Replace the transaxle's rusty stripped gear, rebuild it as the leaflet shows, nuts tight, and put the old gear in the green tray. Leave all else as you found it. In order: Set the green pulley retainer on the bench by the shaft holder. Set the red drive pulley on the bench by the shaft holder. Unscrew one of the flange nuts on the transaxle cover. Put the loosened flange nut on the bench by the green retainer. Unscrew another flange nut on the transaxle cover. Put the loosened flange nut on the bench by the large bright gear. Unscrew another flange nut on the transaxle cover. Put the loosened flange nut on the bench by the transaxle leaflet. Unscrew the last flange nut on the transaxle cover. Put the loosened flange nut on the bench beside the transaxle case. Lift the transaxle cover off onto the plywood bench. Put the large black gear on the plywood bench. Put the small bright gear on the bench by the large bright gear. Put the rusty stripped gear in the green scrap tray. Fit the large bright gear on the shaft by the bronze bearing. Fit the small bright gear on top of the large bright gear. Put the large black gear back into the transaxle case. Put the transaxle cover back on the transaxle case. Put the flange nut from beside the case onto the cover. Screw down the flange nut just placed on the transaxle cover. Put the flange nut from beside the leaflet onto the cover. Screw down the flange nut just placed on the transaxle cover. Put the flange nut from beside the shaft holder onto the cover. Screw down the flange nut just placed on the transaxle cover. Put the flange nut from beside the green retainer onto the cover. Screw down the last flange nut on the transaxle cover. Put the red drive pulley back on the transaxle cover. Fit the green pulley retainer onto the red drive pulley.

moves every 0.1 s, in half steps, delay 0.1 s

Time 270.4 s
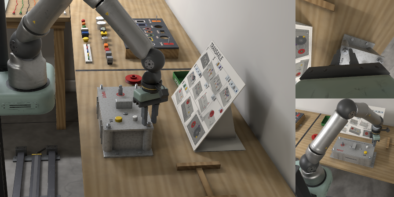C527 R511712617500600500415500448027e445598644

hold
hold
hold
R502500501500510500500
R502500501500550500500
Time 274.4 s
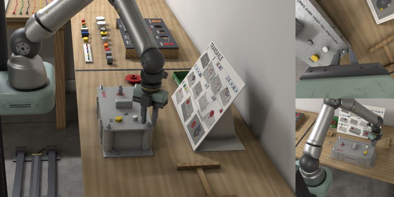C527 R511712617500600500591500459027e464603676

R500500500500386500500
R500500500500388500500
R500498500500388500500
R500500500500386500500
R500500500500386500500
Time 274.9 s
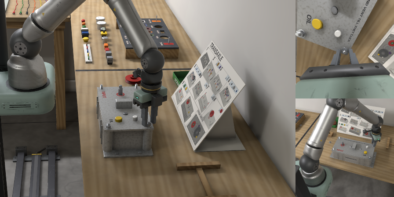C527 R511712617500600500571500570027e458599667

R500500500500388500500
R500500500498388500500
R500500500498388500500
R500500502500388500500
R500500500500386500500
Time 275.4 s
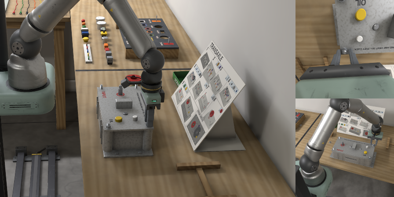C527 R511712617500600500471500596027e453597658

R500500500500386500500e487498474
R500500500500388500500
R500500500500388500500
R500500498500388500500
R500500500500386500500
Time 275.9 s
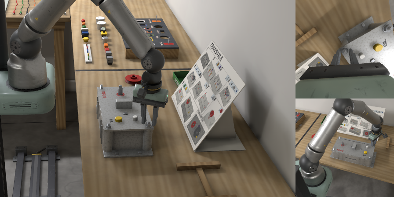C527 R511712617500600500402500518027e448597650

R500500500500394500500
R500500500500436500500
hold
R500500502500498500500
hold
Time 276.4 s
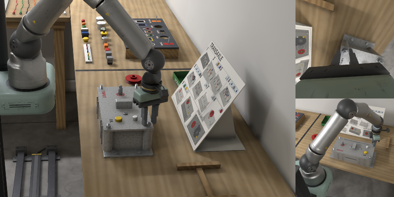C527 R511712617500600500414500448027e445598644

R500500500500500500473
hold
hold
hold
R500500502500508500500
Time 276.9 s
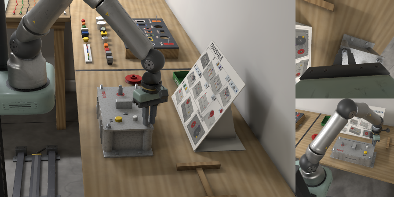C527 R511712617500600500414500448016e445598644

R500500502500548500500
R500500502500592500500
R502500501500610500500
R502500501500614500500
R502500501500614500500
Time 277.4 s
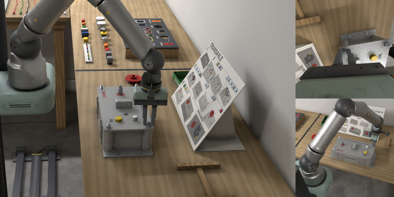C527 R511712617500600500400500504016e448597648

R502500501500614500500
R502500501500614500500
R502500501500614498500
R502500501500614498500e520506538
R502500501500614500500
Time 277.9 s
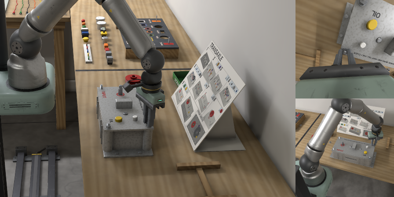C527 R511712617500600500447500585016e452597656

R502500501500614500500
R502500500500614500500
R502500500500614500500
R502500500500614500500
R502500500500614500500
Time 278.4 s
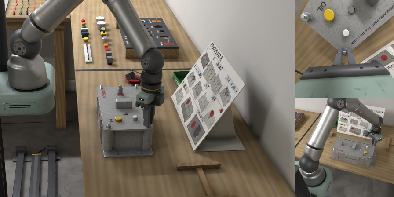C527 R511712617500600500551500586016e457599666

R502502500500614500500
R502502500500614500500
R502502500500612500500
R502502500500612500500e524520539
R500502498498614500500
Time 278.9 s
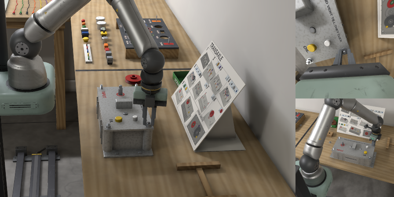C527 R511712617500600500599500483016e463603674

R500502498498614500500
R500502498500614500500
R500502498500614500500
R500502500500606500511
R500502500498564500500
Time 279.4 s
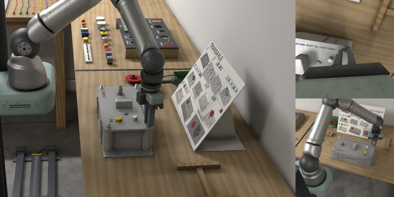C527 R511712617500600500530500405016e469610684

R500500498498522500500
hold
R498500499500492500500
R498500500500450500500
R500500500500408500500
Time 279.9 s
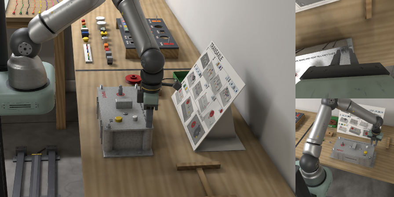C527 R511712617500600500504500400027e470611686

R500500500500390500500e483478473
R500500500500388502500
R500500502500386502500
R502500500500386500500
R500500500500386500500
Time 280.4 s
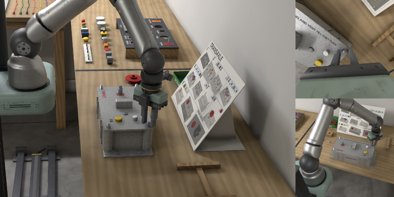C527 R511712617500600500586500449027e465605678

R500500500500388500500
R500498500500388500500
R500500500500386500500
R500500500500386500500
R500500500500388500500
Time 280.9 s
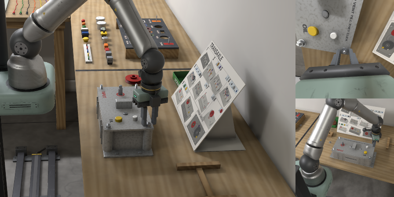C527 R511712617500600500585500553027e459600669

R500498500500388500500
R500500500500386500500
R500500500500386500500
R500500500500388500500e486496477
R500500500498388500500
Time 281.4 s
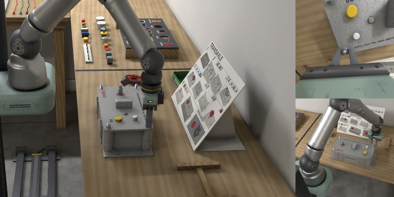C527 R511712617500600500492500600027e454598659

R500500502498388500500
R500500500500386500500
R500500500500386500500
R500500500500388500500
R500500500500388500500
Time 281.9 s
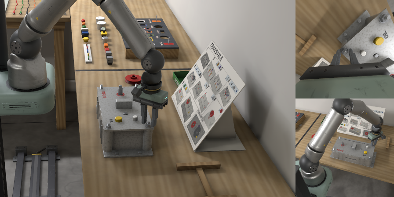C527 R511712617500600500408500539027e449597651

R500500500500386500500
R500500500500394500500
R500500500500436500500
R500500500500478500500
hold
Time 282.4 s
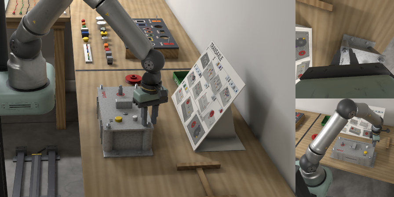C527 R511712617500600500414500449027e445598644

hold
R500500500500502500473
hold
hold
hold
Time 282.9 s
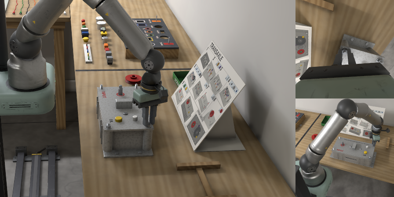C527 R511712617500600500414500448016e445598644

R502500501500508500500
R502500501500546500500
R502500501500588500500
R502500501500606500500
R502500501500610500500
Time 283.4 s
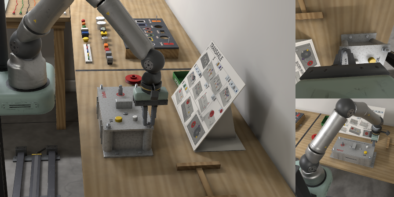C527 R511712617500600500400500491016e447597646

R502500501500610500500
R502500501500610500500
R502500501500610500500
R502500501500610500500e522502538
R502500501500610500500
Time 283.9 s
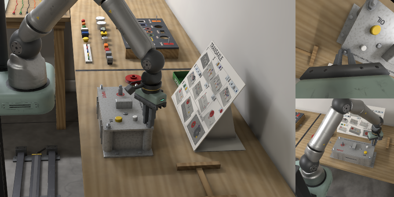C527 R511712617500600500442499581016e451597654

R502500501500612500500
R502502500500612500500
R502502500500610500500
R502502500500610500500
R502502500500610500500
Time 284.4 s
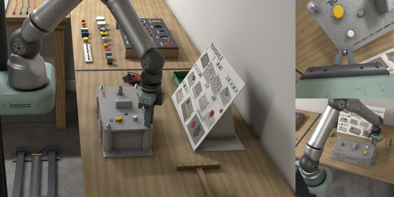C527 R511712617500600500541500591016e456599663

R502502500500612500500
R502502500500612500500
R502502500500610500500
R502502500498610500500
R502502500498610500500
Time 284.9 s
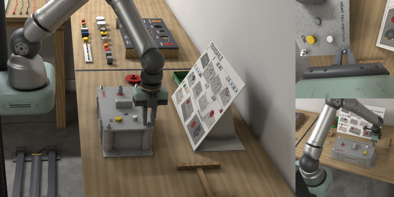C527 R511712617500600501600500510016e461602671

R500502500500606500500e522522538
R500502500500580500500
R500502500498552500500
R500502500500540500500
R500502500500538500500
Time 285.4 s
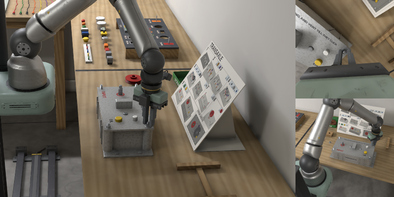C527 R511712617500600500580500440016e466606679

R500502500500538500500
R500500500500538500500
R500500500500526500500
hold
hold
